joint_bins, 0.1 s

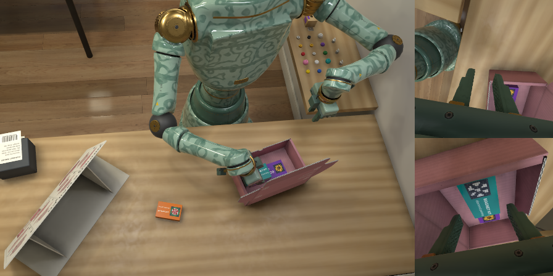R joints 52 24 -43 90 104 -110 -11, 508 -81 88, -2 48 -88, -100 -3 1, 71. L joints 83 43 -72 122 131 -128 25, 400 164 186, -1 0 -100, 99 -13 -1, 29. Torso joints 330. Base. Camera 815 -451 1243, -38 20 -91, 33 94 7

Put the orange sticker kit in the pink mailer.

132 137 128 133 136 120 133 170 128 128 128 128 128 128 128 68 128 128 128 128
